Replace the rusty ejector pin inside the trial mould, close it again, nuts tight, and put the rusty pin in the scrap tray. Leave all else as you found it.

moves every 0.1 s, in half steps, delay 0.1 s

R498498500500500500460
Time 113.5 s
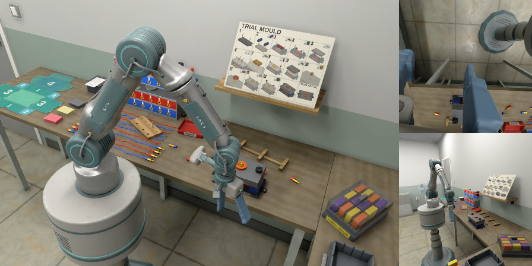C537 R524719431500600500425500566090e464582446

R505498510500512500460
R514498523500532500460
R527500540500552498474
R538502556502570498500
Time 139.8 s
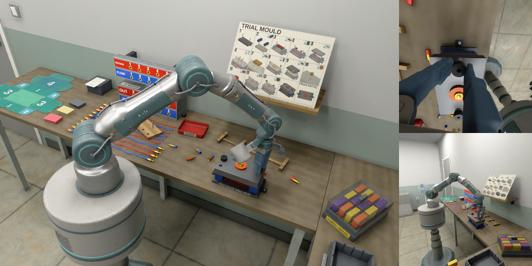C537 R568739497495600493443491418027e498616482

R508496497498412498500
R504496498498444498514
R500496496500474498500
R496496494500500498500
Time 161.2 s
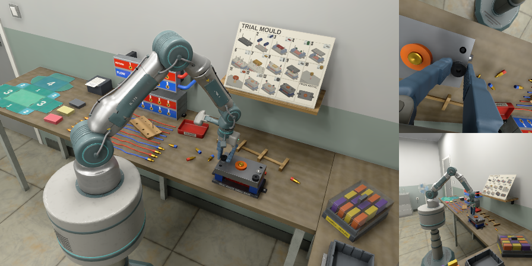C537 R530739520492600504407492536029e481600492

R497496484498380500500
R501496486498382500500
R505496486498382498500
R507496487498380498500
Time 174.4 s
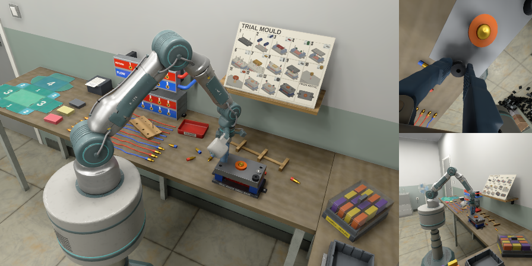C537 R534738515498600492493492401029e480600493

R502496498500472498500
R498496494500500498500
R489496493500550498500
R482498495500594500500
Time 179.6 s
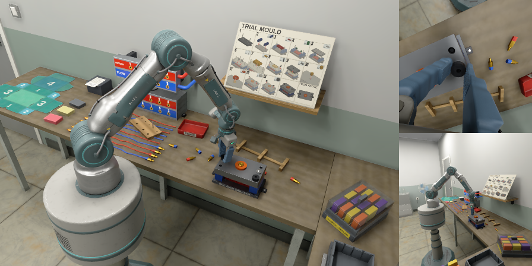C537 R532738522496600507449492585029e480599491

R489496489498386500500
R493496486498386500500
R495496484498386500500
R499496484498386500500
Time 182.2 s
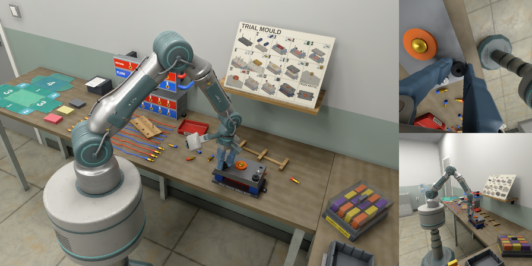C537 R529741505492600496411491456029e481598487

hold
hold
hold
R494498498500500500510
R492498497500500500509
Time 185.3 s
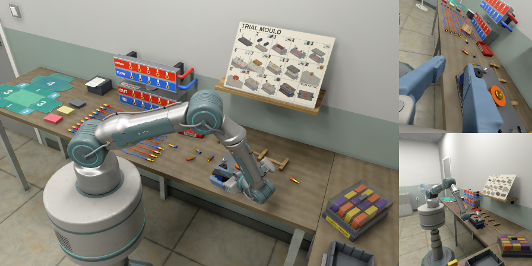C537 R527735495450539578575475561042e507632448

R513518489505556576500
R515518489507552578500
R517520487509550578500
R519522487511550579500
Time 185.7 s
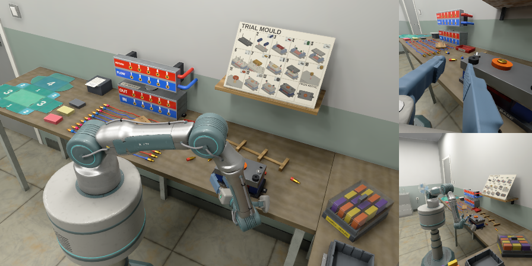C537 R531739492474513596594524522042e510645438

R521522487513548581500
R519520489515546581500
R519520491517544581500
R519518491519542577500
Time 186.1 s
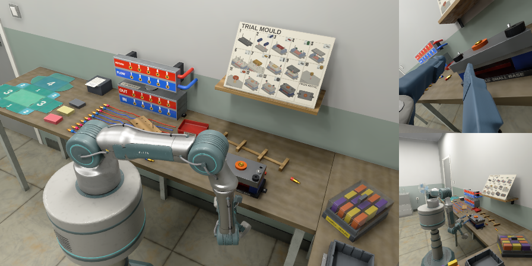C537 R535744489508498600566575497042e510654430

R518516493519538571500
R514512495514530559500
R508508501511522543500
R507502512505512522500
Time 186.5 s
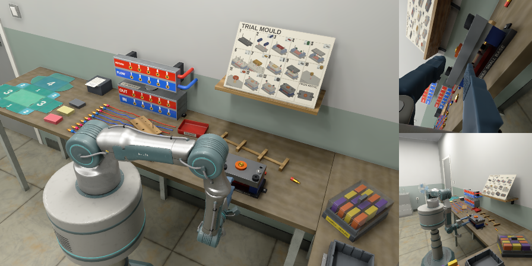C537 R540749488539497592514599497042e510655430

R507498518
R505496514
hold
hold
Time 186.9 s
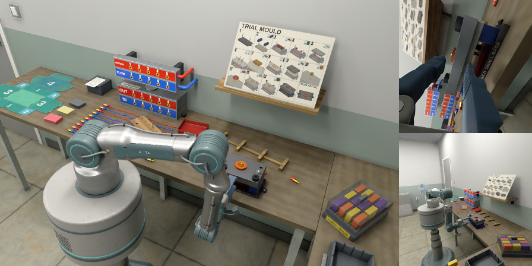C537 R542750490546500589500600500042e511655433

hold
hold
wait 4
R505496514500498502500
R512496527500498504500
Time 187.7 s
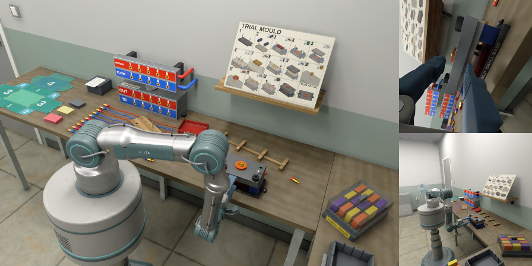C537 R542750490546500589500600500042e511655433

R512496531
R508496524
R505494518
R505494516
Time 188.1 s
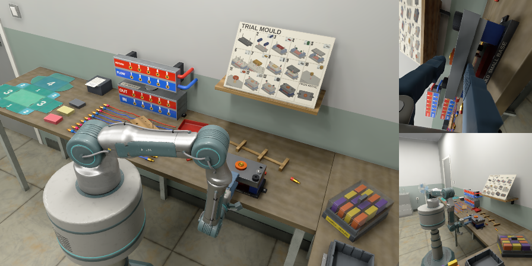C537 R545750496545501589498600500042e512654439

R503494510
R500494504
hold
hold
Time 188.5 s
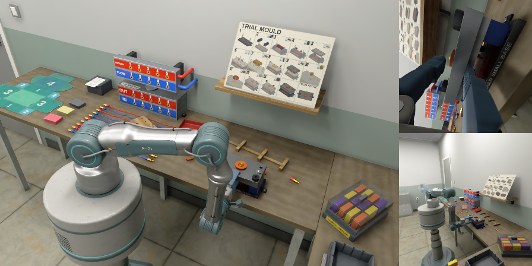C537 R546749498545501589498600500042e512653441

R496496500502500500460
R496496500502500500460
R498496500500500500460
hold
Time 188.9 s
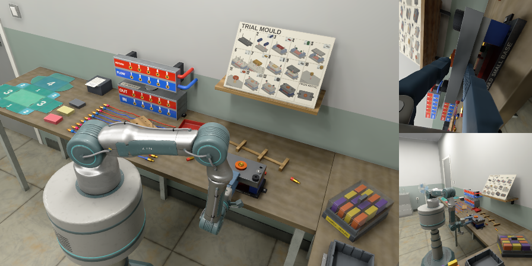C537 R546749498545500589498600501028e512654441

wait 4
R498492500504500500500
R496488500506500500500
R496482500
R496476500508500497500
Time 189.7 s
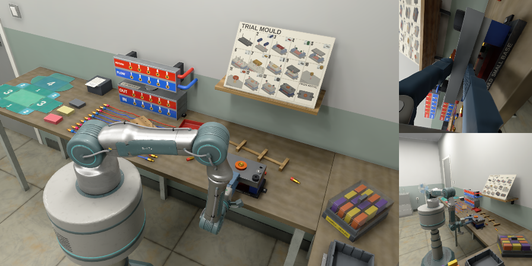C537 R546749498545501589499600500027e512653441

R498470498
R498466498512500495500
R498462500
R498452500
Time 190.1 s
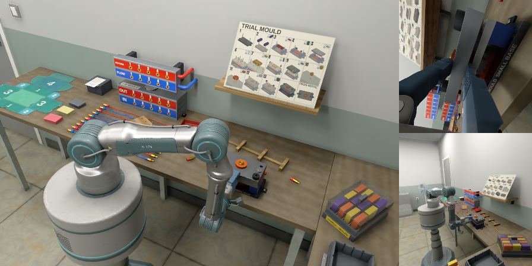C537 R546746498545502589497600499027e512649441

R502438496512500493500
R509430489513498491500
R528442472
R551456452
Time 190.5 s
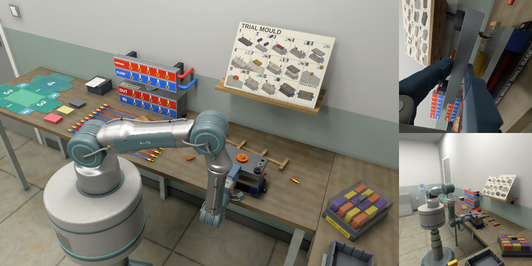C537 R547736497544500590498600501027e510641441

R562476442
R562486444508502495500
R560490444
R560486444
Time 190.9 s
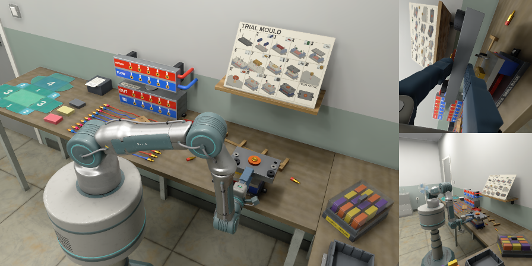C537 R557732487544499590498600502027e508640434

R560486442
R560488444
R560488444
R562486444
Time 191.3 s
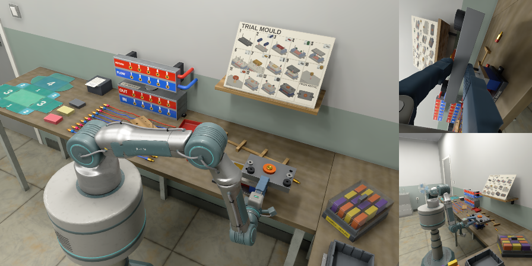C537 R573732473544499590498600502027e507645428

R560488444
R559496446
R549518455
R536544466508502495500
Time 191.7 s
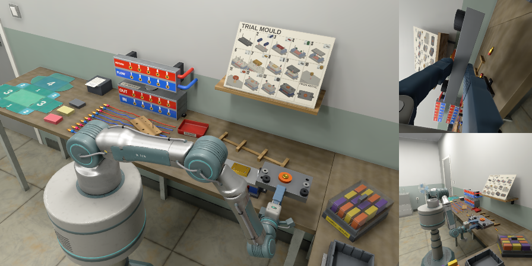C537 R584732463544499590498600502027e507654423

R521564481
R511570489
R504572496
R500568496508502495500
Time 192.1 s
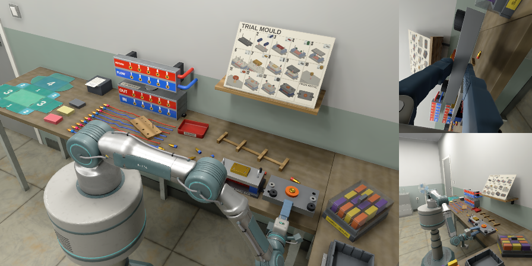C537 R592747455544499590498600502027e507673421

R498556498
R498540500
R498522502506502496500
R498510502
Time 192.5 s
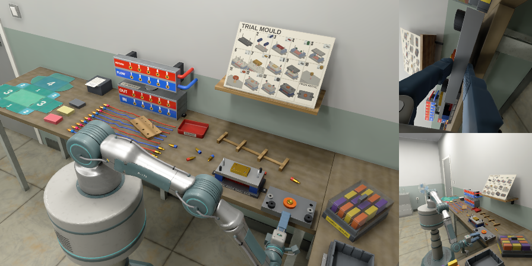C537 R593762455544499590498600502027e505690421

R498504500506502498500
R496504500506500498500
hold
R494496500
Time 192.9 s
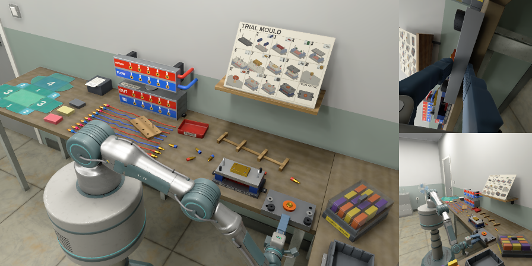C537 R593766455545500589499600501027e504695422

hold
hold
R494502500498500504511
hold
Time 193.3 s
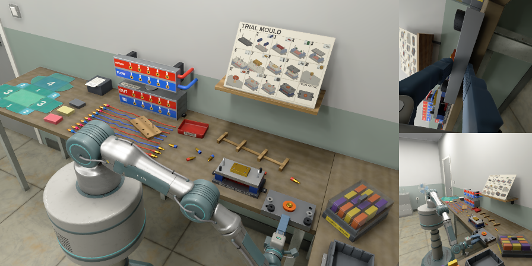C537 R593766455545499589500600501027e504696422

hold
hold
hold
hold
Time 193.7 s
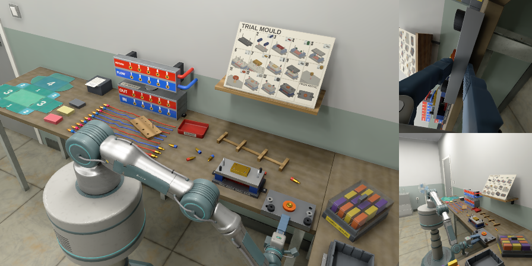C537 R593766455545501589499600500027e504695422

hold
hold
hold
hold
R487498485
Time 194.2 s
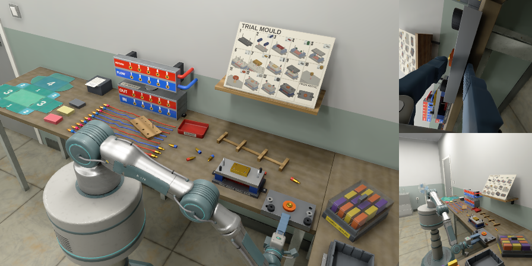C537 R593767455545501589498600500038e504696422

R478498469498500498524
R468488470491494489500
R461476487483486479500
R448462503474476470500
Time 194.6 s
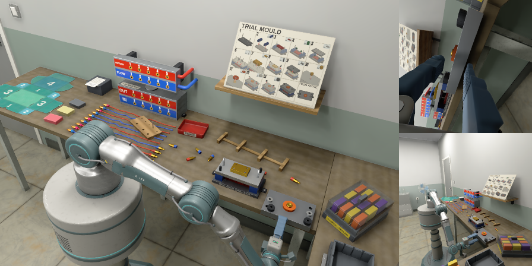C537 R589766450543502590501600498044e503694418

R435450516470466464500
R430444531469460462500
R433444541469458462500
R439448550469456460500
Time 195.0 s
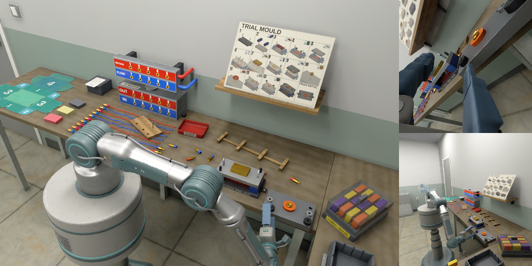C537 R575756454522515596532592479062e506675417

R448452556471454460500
R454458561471452462500
R458462563471450462500
R462466563471448460500
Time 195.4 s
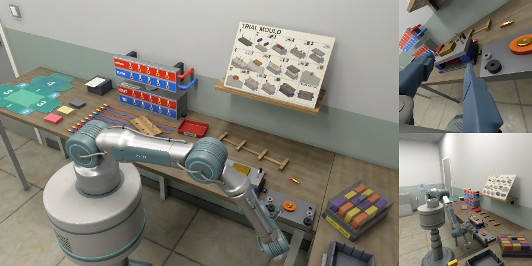C537 R565747466497533594564573476062e508655425

R466468564471446460500
R470470564471446460500
R472472564471446462500
R474474564473446462500
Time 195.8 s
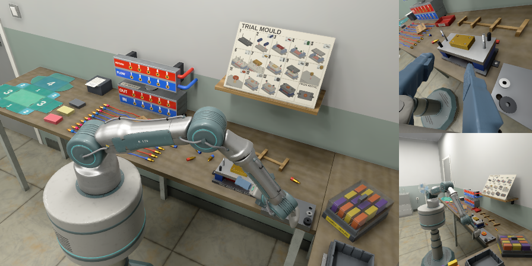C537 R559741480476557579588546494062e508638440

R478474564473446462500
R482476561473446460500
R484478561473446460500
R488482563475446460500
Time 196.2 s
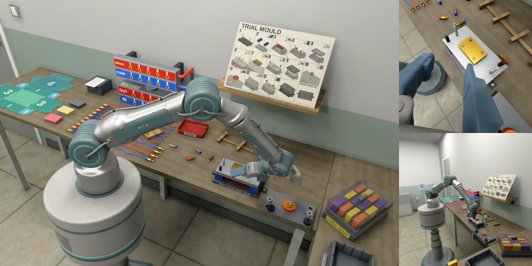C537 R555737494469579553595520525062e504623457

R492486563475444458500
R496492560475442458500
R498494558475442458500
R499500552475444460500
